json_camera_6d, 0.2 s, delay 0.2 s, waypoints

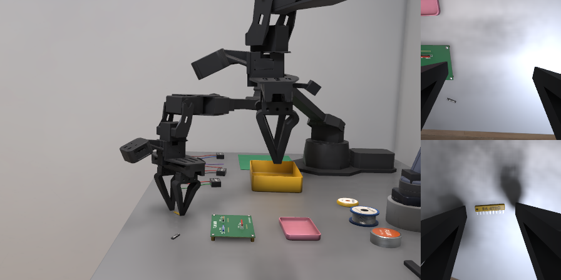R -69 134 873, -4 99 13, 57 13 -81, 38. L 90 13 622, 1 98 21, -9 21 -97, 66. Camera 289, 2 -99 -16
{"right": {"position": [-0.069, 0.134, 0.873], "rotation": [0.819, -0.042, 0.572, 0.572, 0.129, -0.810], "gripper": 0.038}, "left": {"position": [0.090, 0.013, 0.622], "rotation": [0.996, 0.009, -0.089, -0.089, 0.212, -0.973], "gripper": 0.066}}

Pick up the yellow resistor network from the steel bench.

{"right": {"position": [-0.069, 0.136, 0.874], "rotation": [0.821, -0.041, 0.570, 0.570, 0.128, -0.811], "gripper": 0.038}, "left": {"position": [0.089, 0.013, 0.623], "rotation": [0.996, 0.008, -0.094, -0.094, 0.206, -0.974], "gripper": 0.066}}
